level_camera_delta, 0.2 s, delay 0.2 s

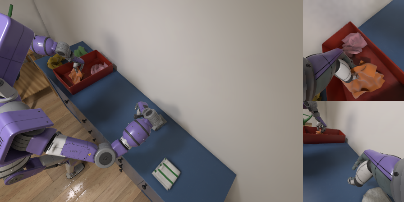R 38 862 460, -34 94 7, -1 -8 100, 16, tips 15 25 124, 15 69 125, 6 44 74, -10 40 66. L -414 920 804, -20 96 -21, -66 -29 -69, 1, tips 16 -33 125, 25 -48 125, 6 -50 126, -10 -43 55. Base. Camera 1000, 14 83 53, 99 -16 0

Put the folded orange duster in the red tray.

R500500500500500500501t500500500i500500500m500500500r500500500 L509514509498500502499t502470487i494514494m499514492r500500500 B500500500
